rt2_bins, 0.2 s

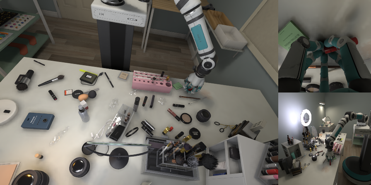R 414 577 13, 0 0 -100, 83 56 0, 19, tips 0 -17 144, 17 -12 145, 8 18 145, -10 12 144, -11 -5 142. Base. Camera 974 160 661, -60 9 -80, -4 99 14

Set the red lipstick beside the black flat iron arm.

0 128 128 128 128 128 128 188 128 120 130 138 128 129 135 135 129 123 136 130 118 125 130 128 128 128
